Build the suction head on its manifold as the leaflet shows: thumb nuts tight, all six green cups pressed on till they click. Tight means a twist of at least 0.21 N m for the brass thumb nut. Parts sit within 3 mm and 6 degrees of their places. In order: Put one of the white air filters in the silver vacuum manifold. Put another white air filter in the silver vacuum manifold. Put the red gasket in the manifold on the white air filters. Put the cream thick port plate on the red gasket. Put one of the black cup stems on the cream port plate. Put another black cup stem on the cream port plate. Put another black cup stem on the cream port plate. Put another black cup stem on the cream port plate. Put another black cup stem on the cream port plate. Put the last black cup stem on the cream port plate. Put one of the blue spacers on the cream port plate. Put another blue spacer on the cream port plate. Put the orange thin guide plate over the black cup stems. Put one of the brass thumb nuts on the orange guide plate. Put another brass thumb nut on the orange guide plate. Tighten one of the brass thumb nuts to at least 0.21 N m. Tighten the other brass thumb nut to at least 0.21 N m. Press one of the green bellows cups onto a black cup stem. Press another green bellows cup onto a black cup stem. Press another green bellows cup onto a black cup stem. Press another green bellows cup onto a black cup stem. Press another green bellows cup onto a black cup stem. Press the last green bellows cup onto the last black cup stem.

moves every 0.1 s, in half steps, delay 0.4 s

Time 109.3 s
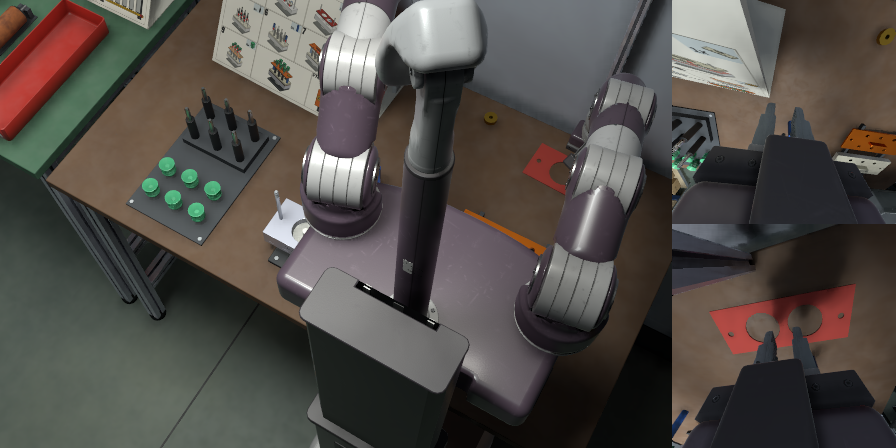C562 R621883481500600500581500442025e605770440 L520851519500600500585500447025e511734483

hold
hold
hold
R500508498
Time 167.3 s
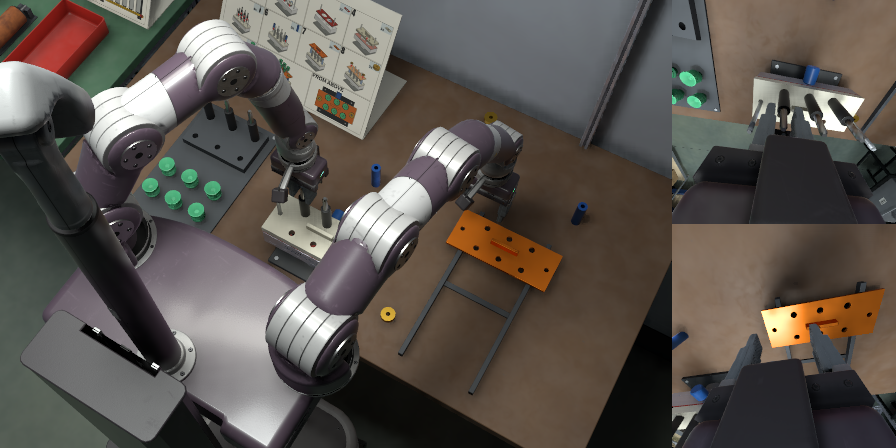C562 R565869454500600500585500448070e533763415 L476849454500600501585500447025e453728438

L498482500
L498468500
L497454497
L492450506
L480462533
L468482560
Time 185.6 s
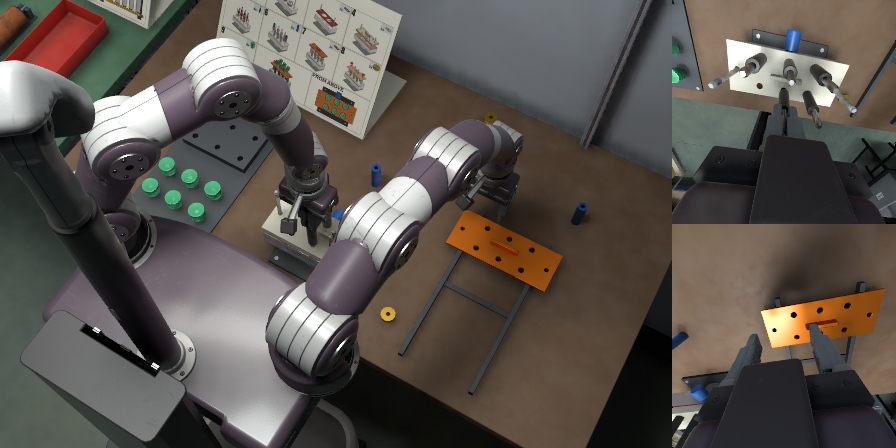C562 R565869454500600500585500448070e533763415 L480846436500600500585500447009e456724427

L498510500
L498506500
hold
hold
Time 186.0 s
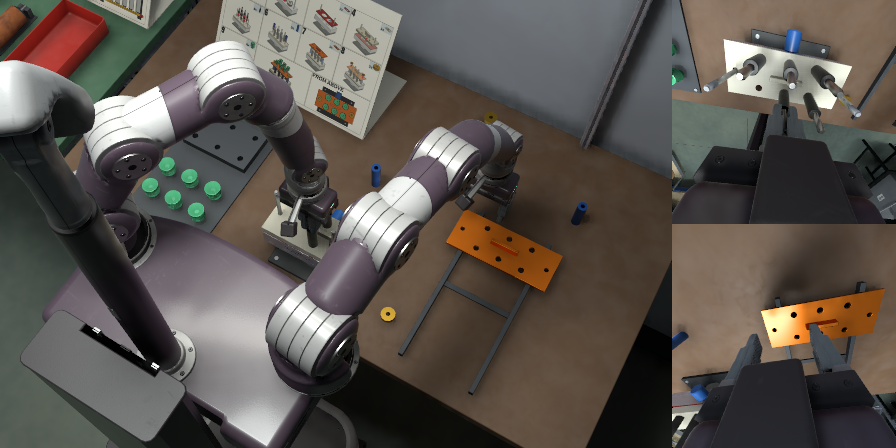C562 R565869454500600500585500448070e533763415 L480848436500600500585500447009e457725427

L498500498500500500516
hold
hold
L496498499
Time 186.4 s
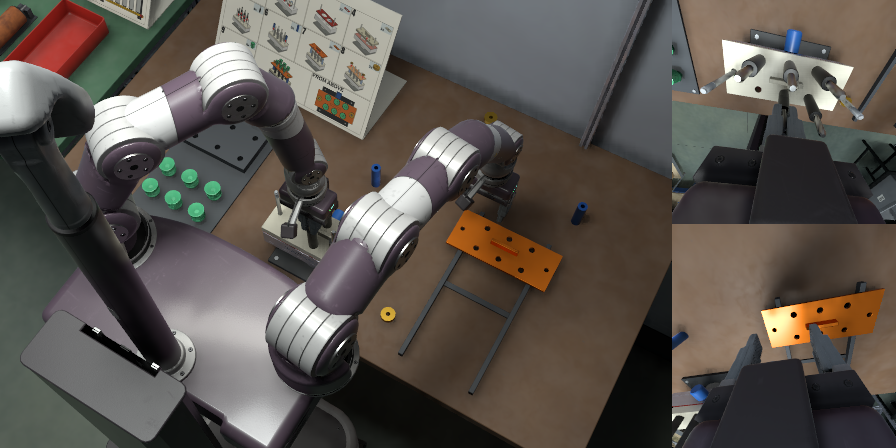C562 R565869454500600500585500448070e533763415 L480849436500600500585500447009e458727427

hold
hold
L498494500
L498482500
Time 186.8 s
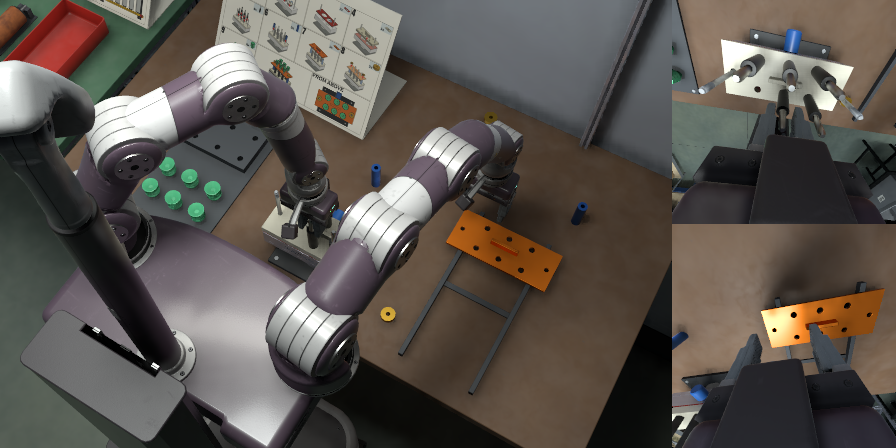C562 R565869454500600500585500448070e533763415 L480849436500600500585500447025e458727427

L498468500
L498456500
L492450506
L474456535
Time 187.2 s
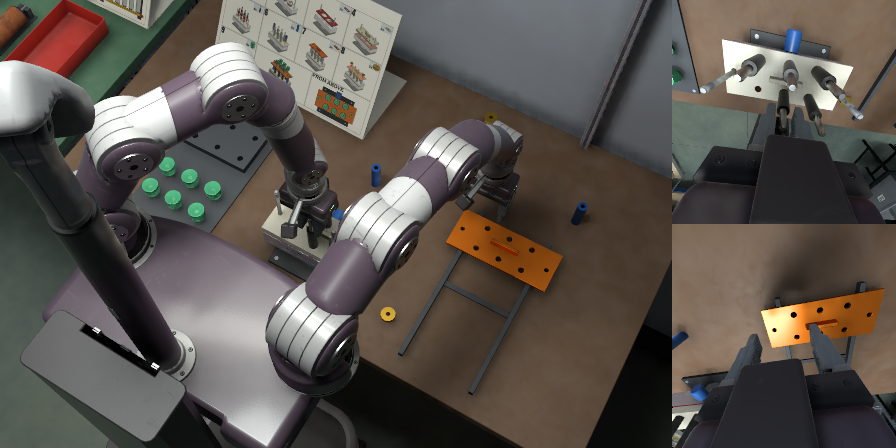C562 R565869454500600500585500448070e533763415 L480848436500600500585500447025e457726427

L455472564
L444492584
L438508593
L436516594
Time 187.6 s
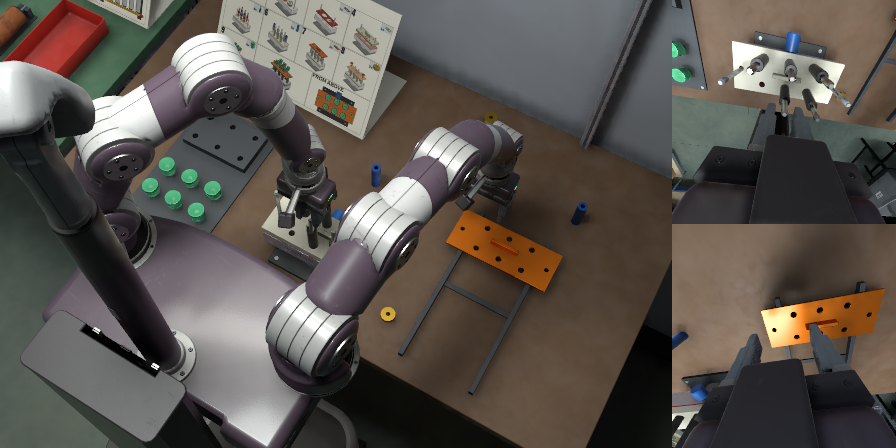C562 R565869454500600500585500448070e533763415 L479839437501600500585499447025e453720426

L436518592
L436520592
L434522592
L436522594
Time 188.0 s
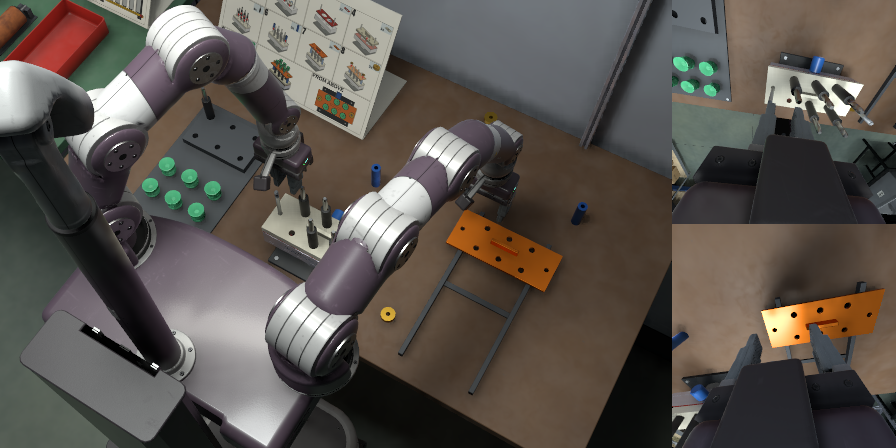C562 R565869454500600500585500448070e533763415 L468838455501600499585499447025e445718436

L436524594
L438524595
L438524593
L436524592
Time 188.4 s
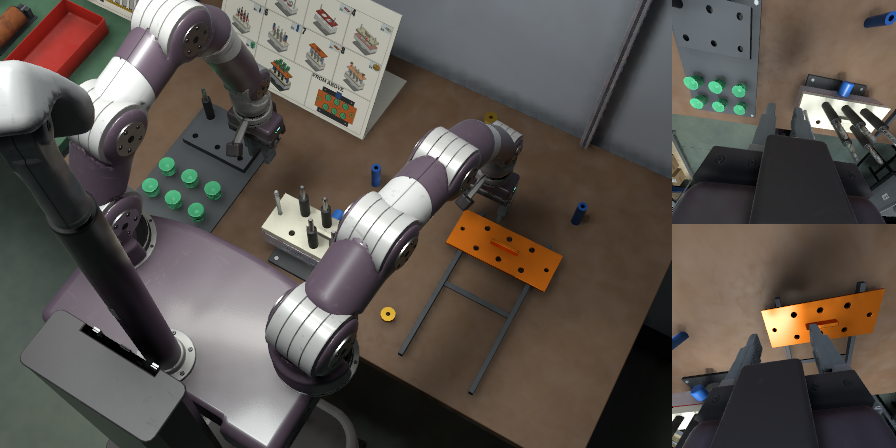C562 R565869454500600501585500448070e533763415 L455843475501600499585499447025e438722450

L436522592
L438522593
L438524593
L441524589
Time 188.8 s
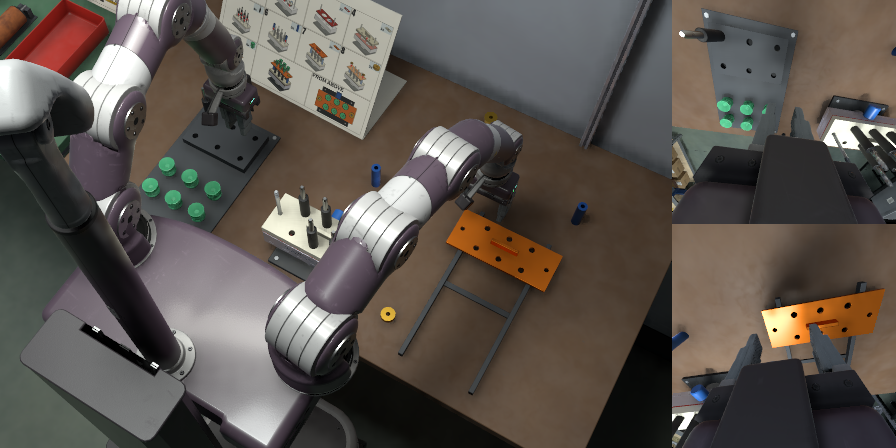C562 R565869454500600500585500448070e533763415 L441848498501600499585499447025e427732465

L447520580
L458514560
L470510541
L486506517
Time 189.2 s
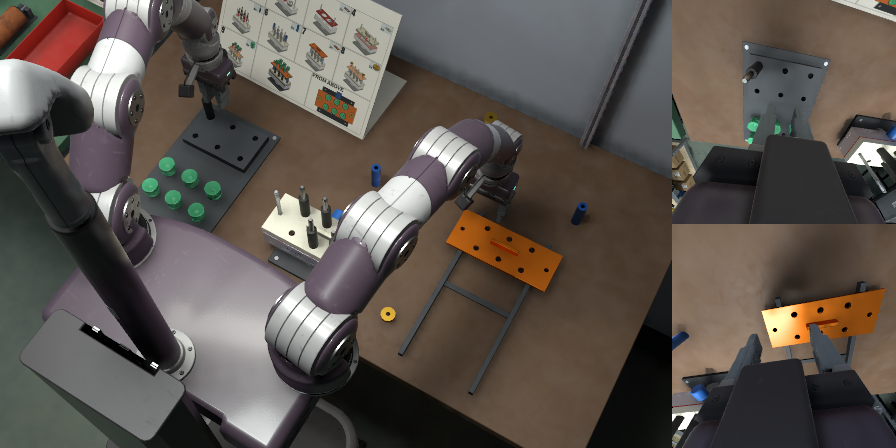C562 R565869454500600500585500448070e533763415 L429853515500600499585499447025e420739473

L497500503
hold
hold
hold
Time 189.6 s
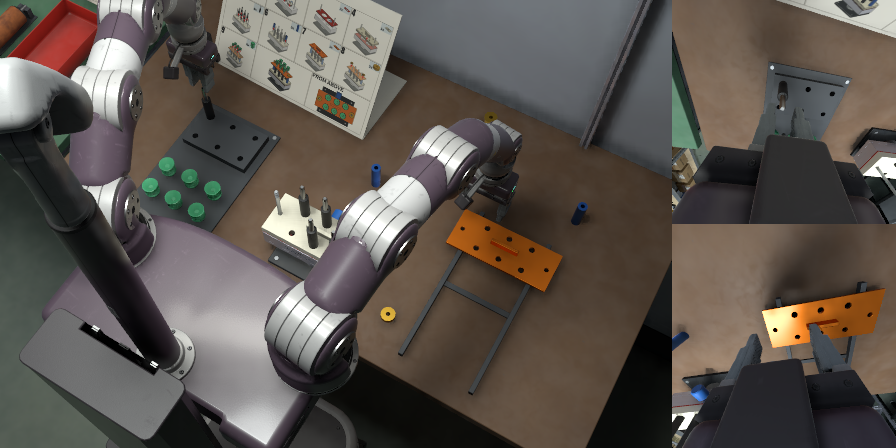C562 R565869454500600500585500448070e533763415 L421856527500600500585500447025e414749479

hold
hold
hold
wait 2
L501504496
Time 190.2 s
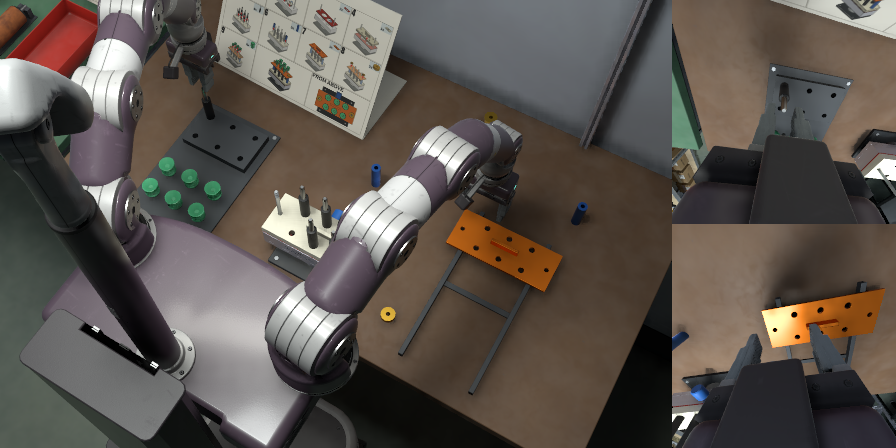C562 R565869454500600500585500448070e533763415 L422856527500600500585500447025e414749479

L499514496
L499532496
L499544496
L498542498
L498530498
L500514498
L501502496
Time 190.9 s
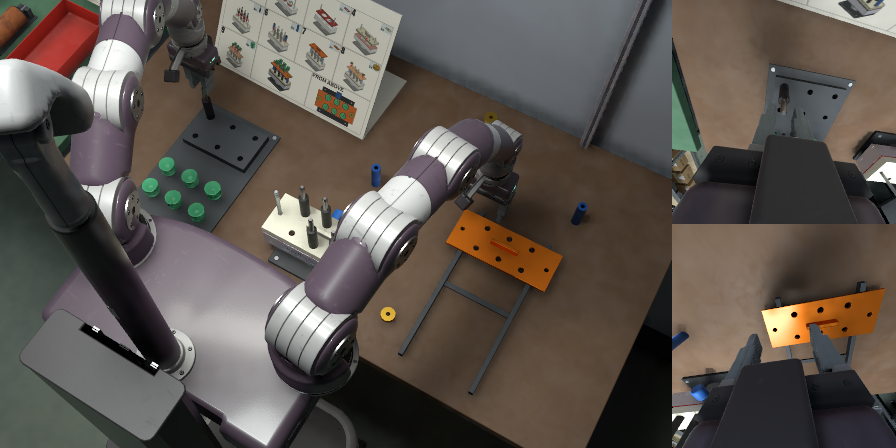C562 R565869454500600500585500448070e533763415 L421859527500600500585500447025e414752480

hold
hold
L498498498500500500475
hold
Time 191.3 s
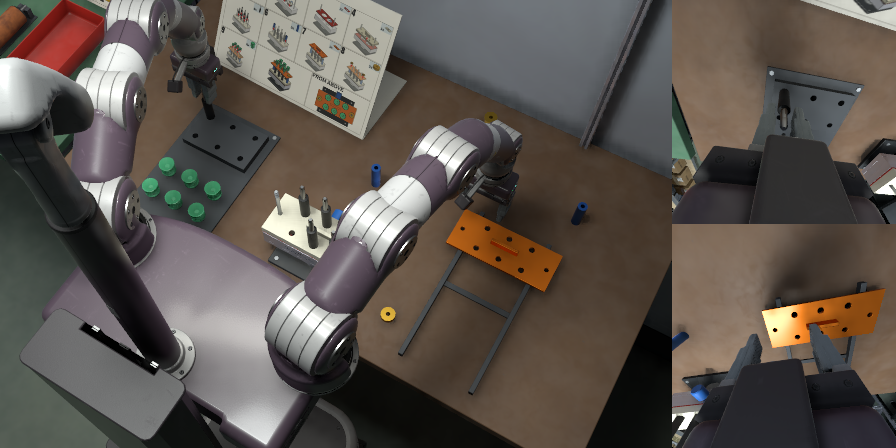C562 R565869454500600500585500448070e533763415 L421867527500600500585500447025e414758481

hold
L500498498
hold
hold
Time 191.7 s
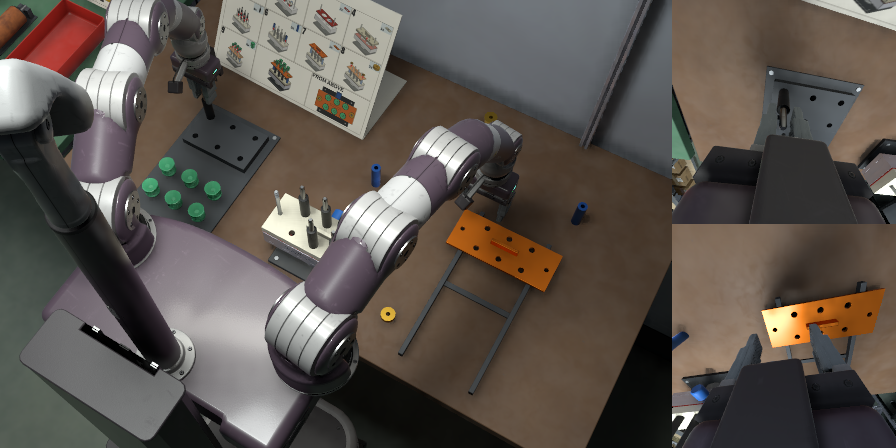C562 R565869454500600500585500448070e533763415 L421867527500600500585500447009e414758481

L500494498
L500478498
L497458493
L489446469
L479446440
L470454415
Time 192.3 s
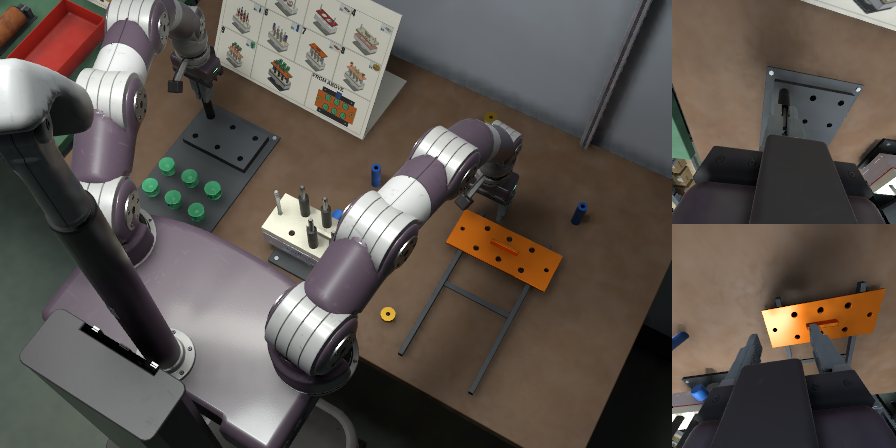C562 R565869454500600500585500448070e533763415 L422865527500600500585500447009e414756480

L465464402
L464470398
L463472399
L463472399
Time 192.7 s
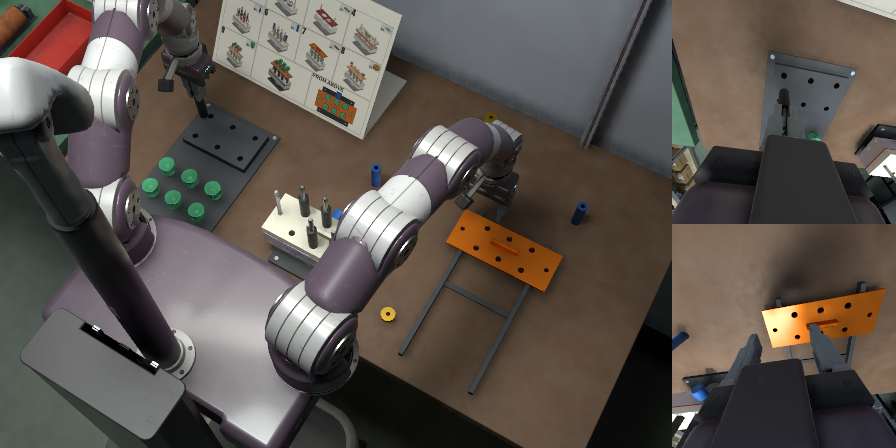C562 R565869454500600500585500448070e533763415 L419856519500600501585501447009e413746477

L464472398
L464472398
L464472398
L464472398
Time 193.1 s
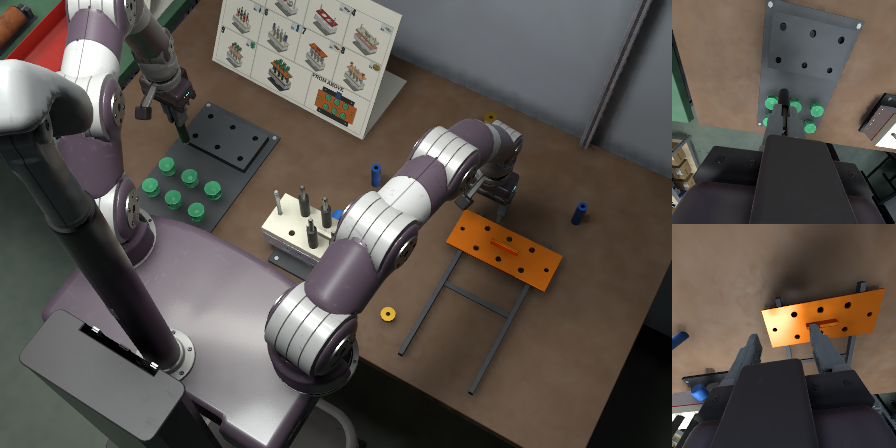C562 R565869454500600500585500448070e533763415 L411850498500600501585501447009e409731468

L464472398
L467472402
L469474411e477470446
L475480429e483482447
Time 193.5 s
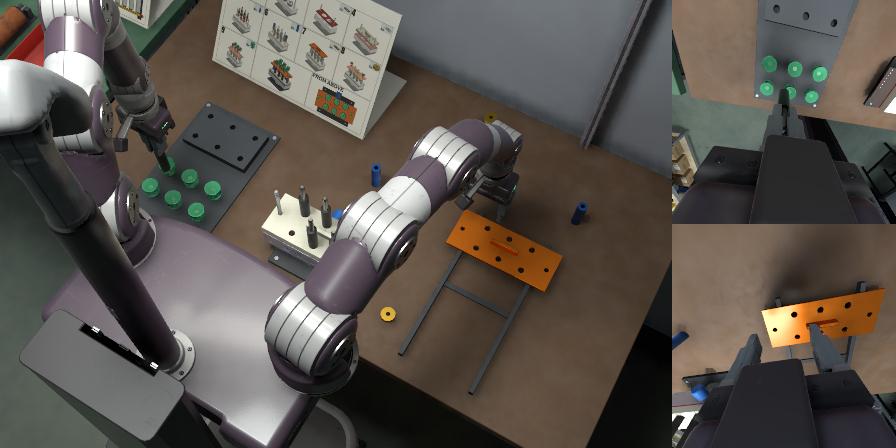C562 R565869454500600500585500448070e533763415 L403844477500600501585500447009e404721458

Re500500500 L482486451e489488459
L490492473
L496496491
hold
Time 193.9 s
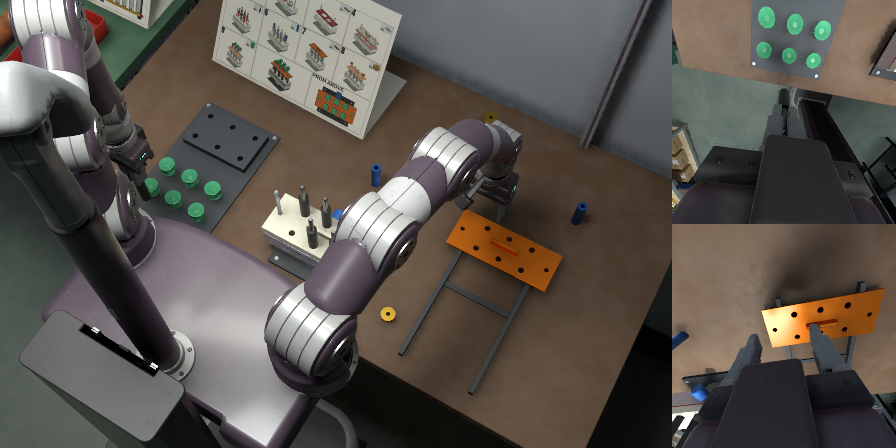C562 R565869454500600500585500448070e533763415 L397839458500600501585501447009e398714447

hold
hold
hold
hold
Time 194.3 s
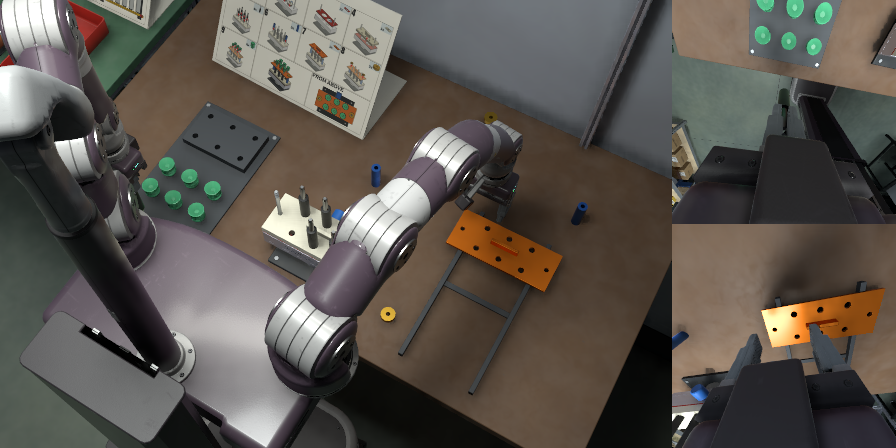C562 R565869454500600500585500448070e533763415 L395838453500600500585500447009e397712441

L498500498
L498500498
hold
hold
B501498500
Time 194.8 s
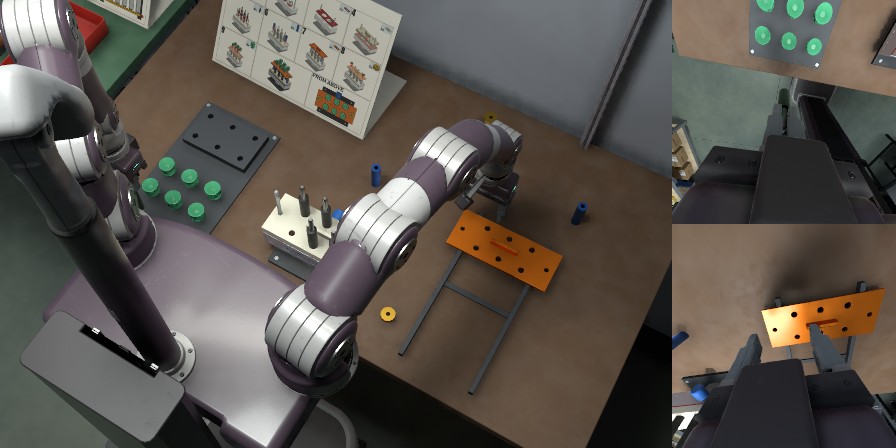C562 R565869454500600500585500448070e533763415 L395838453500600500585500447009e397712441

B504490500
B509479500
B514469500
B518460501
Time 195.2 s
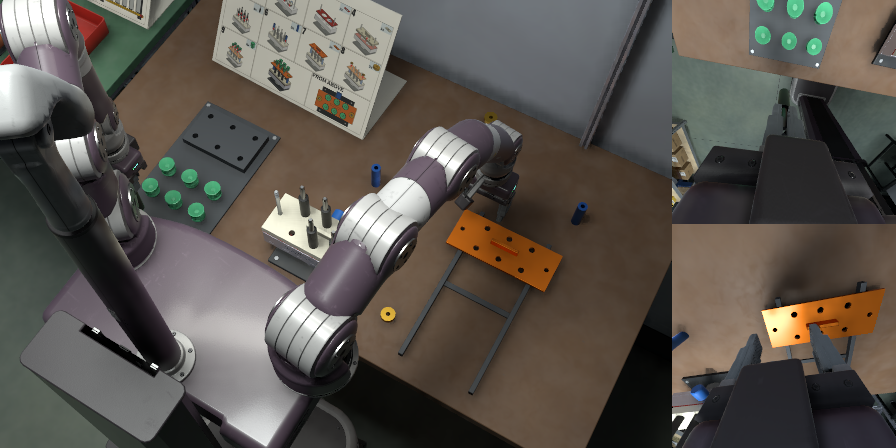C562 R565869454500600500585500448070e533763415 L395838453500600500585500447009e397712441

B521451501
B524445500
B526441500
B526440501
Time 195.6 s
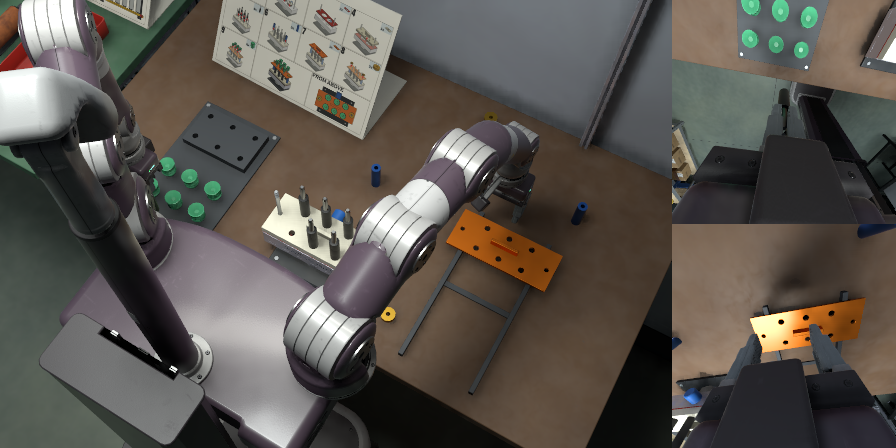C562 R575868452500600500585500448070e541763414 L405838452500600500585500447009e405712440

B526439501
B526441500
B524445500
B521452500
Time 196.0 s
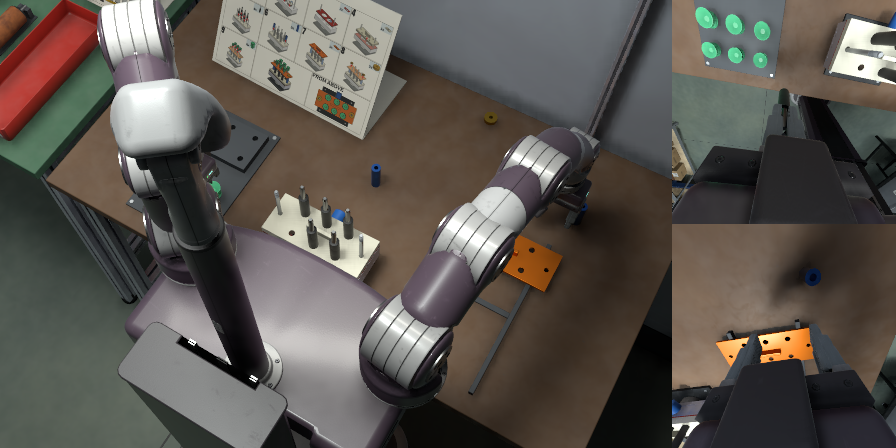C562 R601869449500600500585500448070e565763410 L431838448500600500585500447009e430712436

B518460501
B514469501
L490500500 B509479500
B504490500
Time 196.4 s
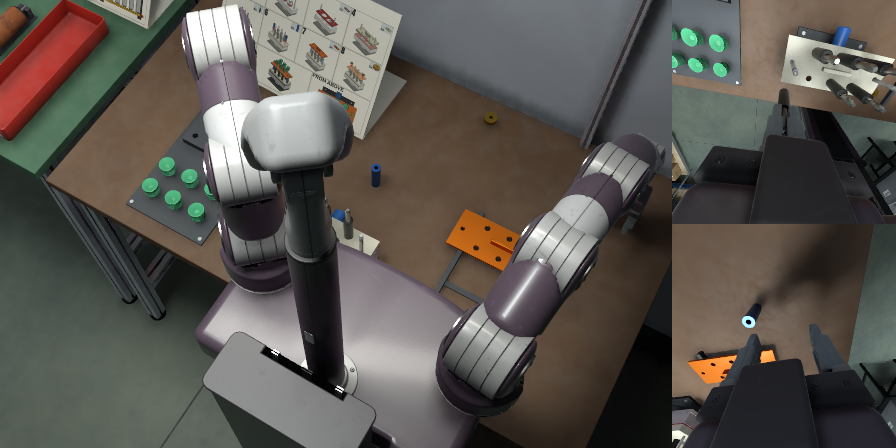C562 R628869445500600500585501448070e592763407 L458838444499600500585501447009e456712432

hold
hold
hold
hold
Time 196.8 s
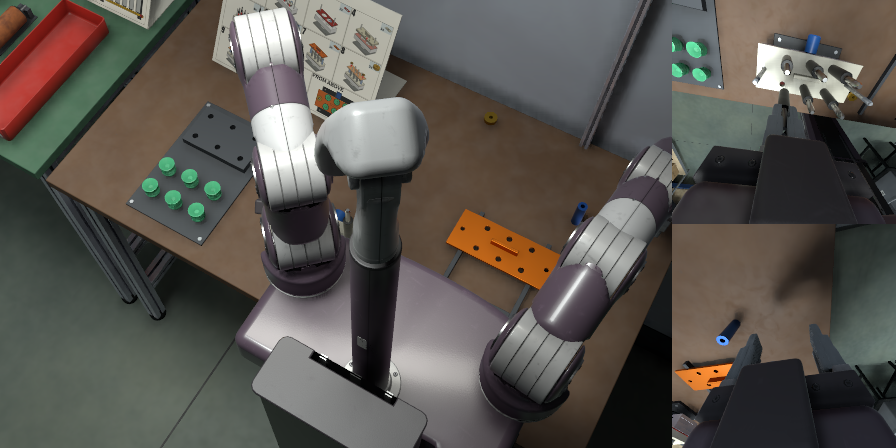C562 R641869443500600500585501448070e608763405 L471838442499600500585501447009e471712430

hold
hold
hold
hold
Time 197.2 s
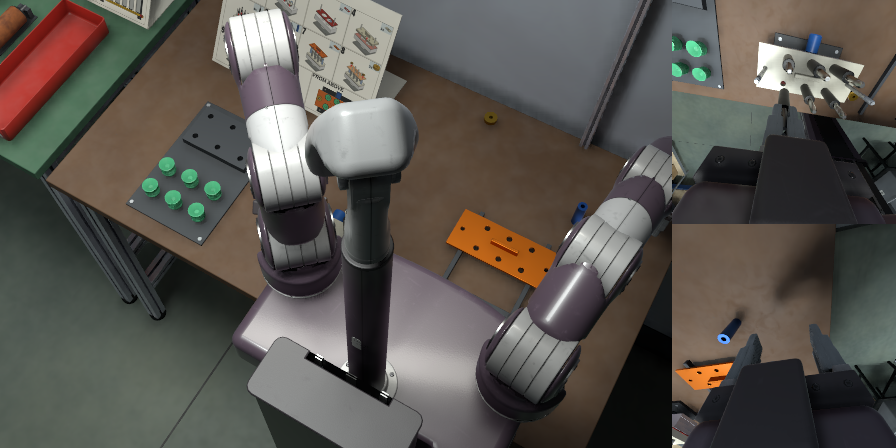C562 R640868444500600500585500448070e608763405 L469838442500600500585500447009e472712430

hold
hold
R482500508500500500466 L500508498
R461504520 L500518498
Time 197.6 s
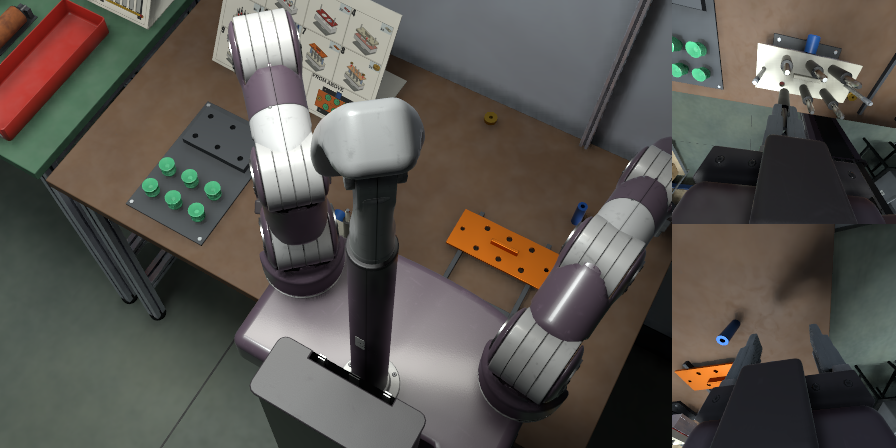C562 R640869444500600500585500448070e608763405 L470838442500600500585500447009e472712430

R440506532 L498522500
R428506539 L496518501
R427504541
R432504536500502500500
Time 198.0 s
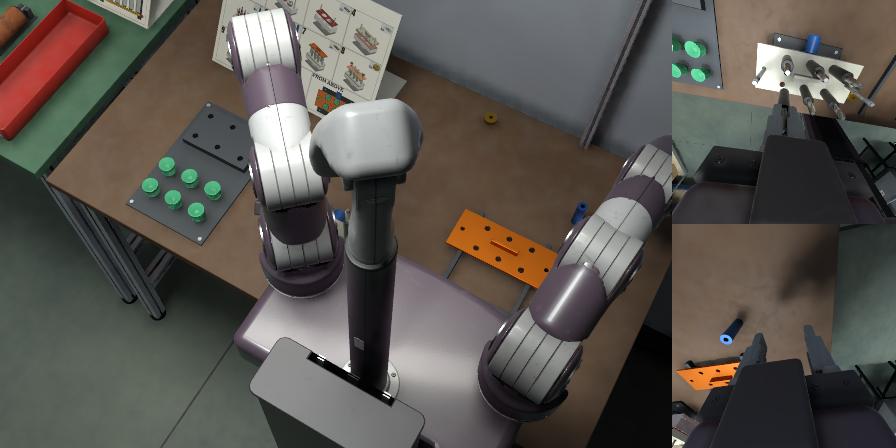C562 R638869445500600500585500448040e607763405 L470839442500600500585500447009e472713431

R447504527 L501498496
R463504518
R482502508
hold
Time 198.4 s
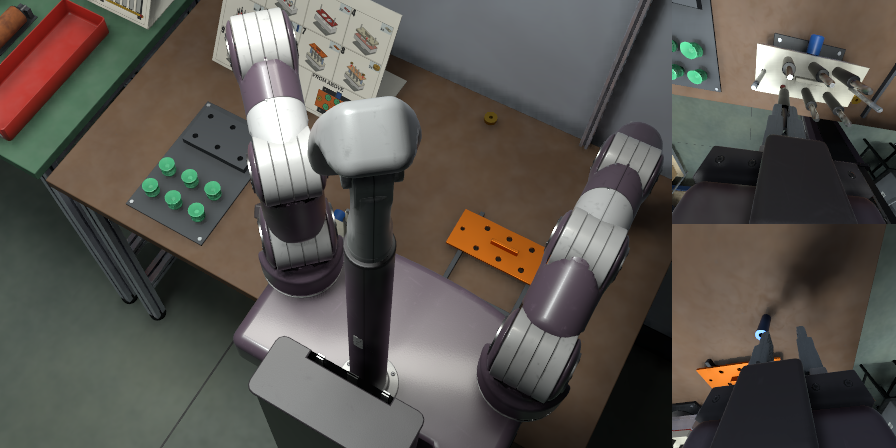C562 R621871454500600500585500447036e597763412 L469842442500600500585500447009e471716434

hold
hold
hold
hold
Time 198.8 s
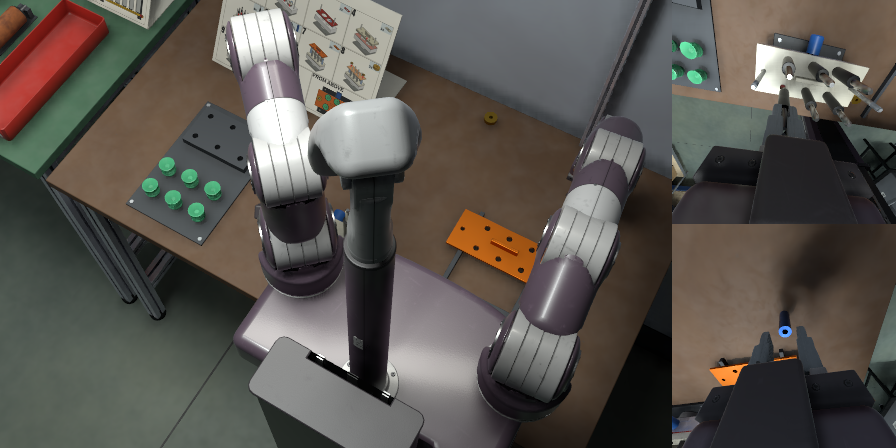C562 R616871457500600500585500447036e594764414 L469843442500600500585500447009e471716434

hold
R503498497 L502498498
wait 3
Le497498512
hold
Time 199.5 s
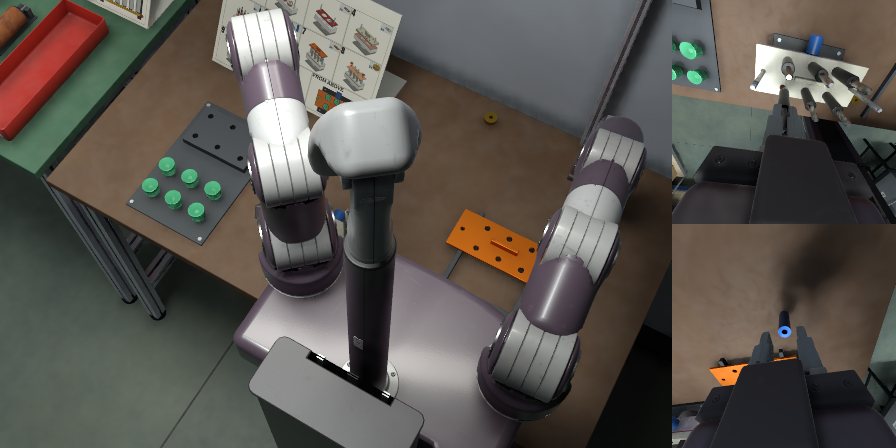C562 R617871457500600500585500447036e594764414 L470843442500600500585500447009e471716434

hold
hold
hold
L498500500
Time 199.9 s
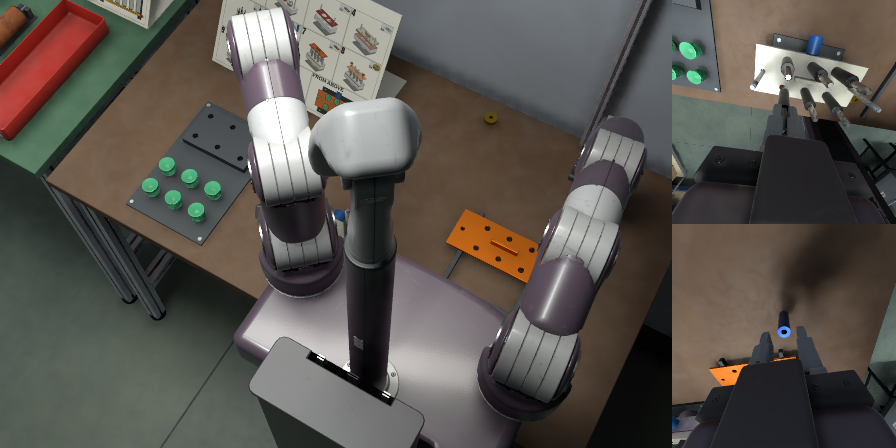C562 R617871457500600500585500447036e594764414 L470843442500600500585500447009e471716434

L496504501e495506515
L496508501
L496508501
R500500498 L496508499
L498508498500500498500
L501510496
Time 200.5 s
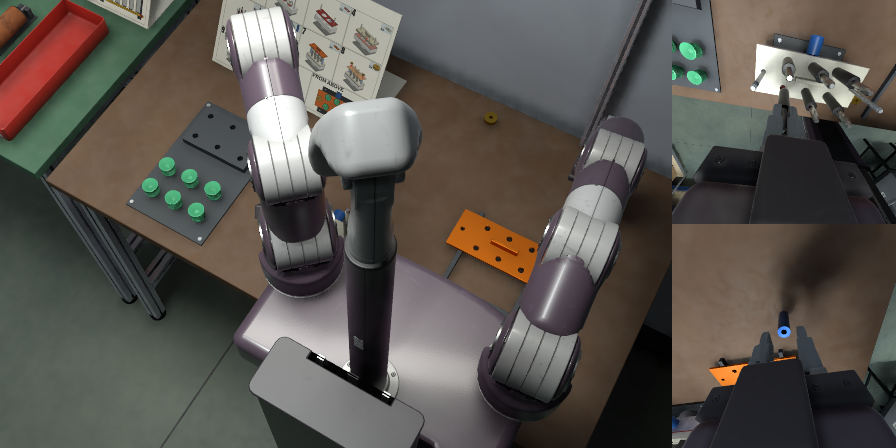C562 R617871457500600500585500447036e594764414 L469843442500600500585500447009e470717435

L501510496
L500510498
L500508498
L501508496
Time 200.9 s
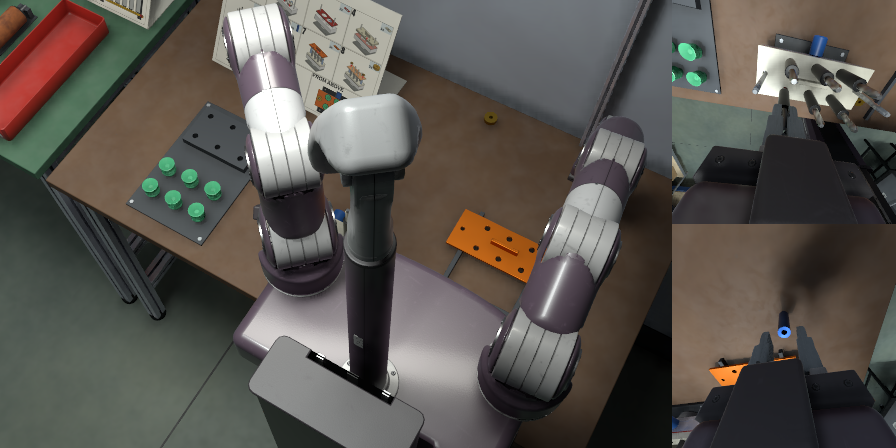C562 R617872457500600500585500447036e594764414 L469845443500600500585500447009e469719438

L500510498
L498508498
hold
hold
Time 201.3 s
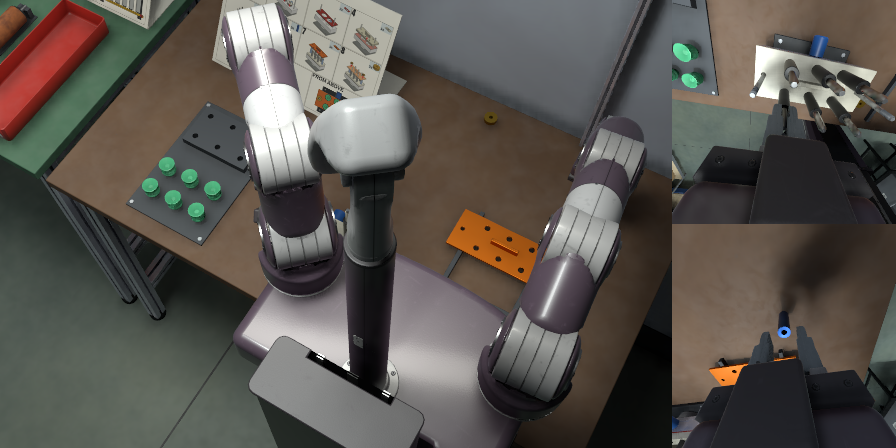C562 R617872457500600500585500447036e594764414 L469848443501600500585499447009e468721440

hold
R500508498
R501520496
R501532496
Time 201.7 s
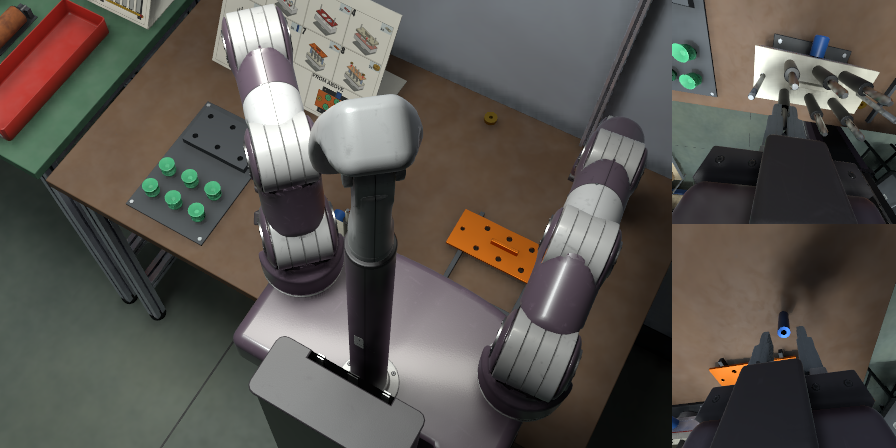C562 R617872457500600500585500447036e594764414 L469849443501600500585499447009e468723441

R498536498
R498532498
R498522498
R500510498
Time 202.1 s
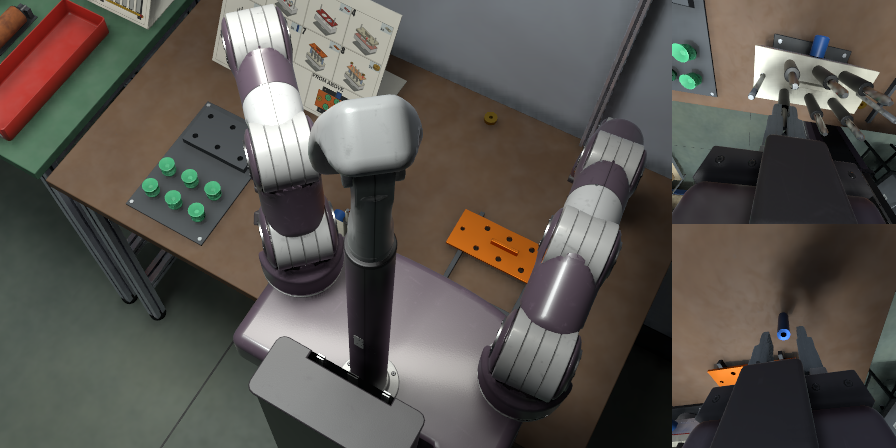C562 R617875457500600500585500447036e594768414 L469849443501600500585499447009e468723441

hold
hold
hold
L500498498
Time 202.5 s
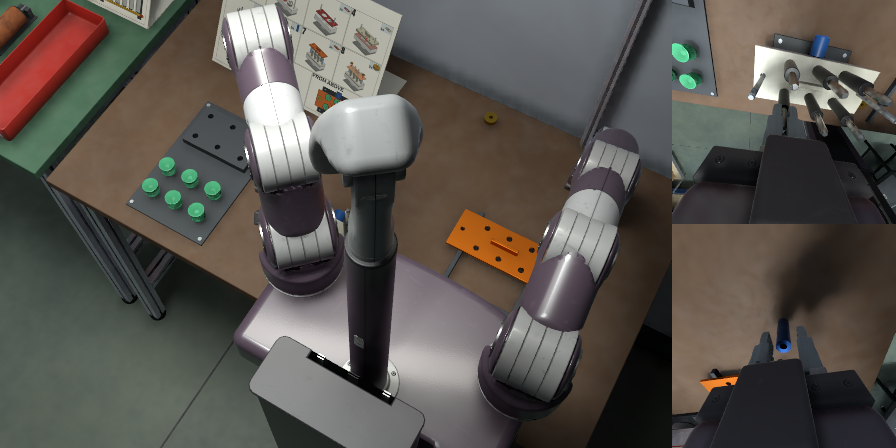C562 R617881457500600500585500447036e594773414 L469849443501600500585499447009e468723441

hold
hold
hold
R500498498500500500464 L498498498500500500527
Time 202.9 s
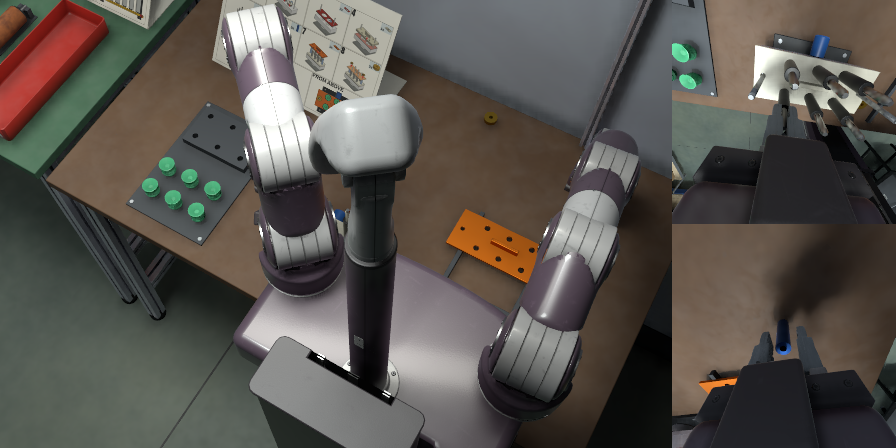C562 R617881457500600500585500447036e595773414 L469849443501600500585499447009e468723441

hold
hold
hold
hold
